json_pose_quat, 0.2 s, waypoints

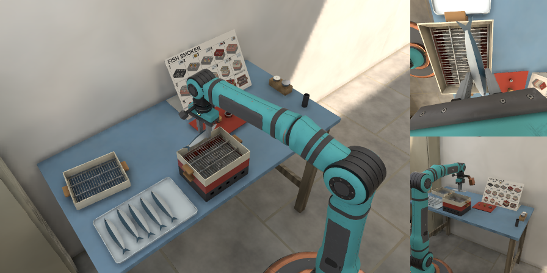R 635 233 1007, 0 0 -100, 90 44 0, 30. Base. Camera -237 556 1933, 65 -24 -72, -38 -92 -3
{"arm": {"position": [0.635, 0.233, 1.007], "rotation": [0.003, -0.528, -0.850, 0.000], "gripper": 0.030}, "base": [0.000, 0.000, 0.000]}

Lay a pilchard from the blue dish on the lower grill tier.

{"arm": {"position": [0.642, 0.218, 0.974], "rotation": [-0.001, -0.593, -0.806, -0.002], "gripper": 0.028}}
